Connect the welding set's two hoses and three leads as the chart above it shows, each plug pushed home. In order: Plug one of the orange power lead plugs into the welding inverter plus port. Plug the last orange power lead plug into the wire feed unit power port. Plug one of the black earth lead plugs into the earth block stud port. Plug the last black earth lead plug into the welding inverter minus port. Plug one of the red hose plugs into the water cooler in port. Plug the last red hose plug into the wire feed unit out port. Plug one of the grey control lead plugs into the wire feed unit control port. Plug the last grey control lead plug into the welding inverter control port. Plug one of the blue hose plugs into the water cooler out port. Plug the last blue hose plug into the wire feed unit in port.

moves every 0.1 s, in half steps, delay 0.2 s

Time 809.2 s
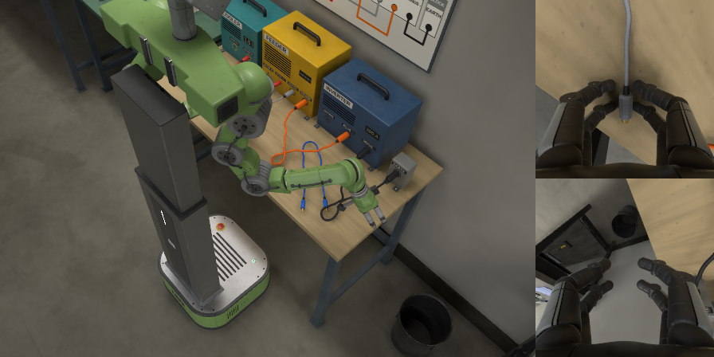C554 R602839455548587490477523594036t518474647i518526646m482526646r482474646e502813476 L479873575500600499600500501022t519518647i518480646m482481646r482519647e411809540

Lt500495500i500504500m500499500r500500499
Lt500495500i500504500m500499500r500500499
Lt500495500i500504500
Lt500495500i500504500
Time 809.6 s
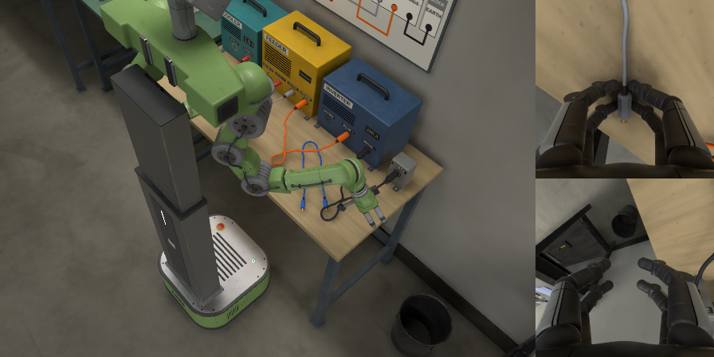C554 R602839455548587490477523594036t518474647i518526646m482526646r482474646e502813476 L479873575500600499600500501011t519511647i518485646m482483647r482517647e411808540

Lt500497500i500505500r500501500
Lt500493497i500509497m500510497r500491498
Lt500481490i500526486m500528487r500474488
Lt500471481i500539473m500541475r500460476
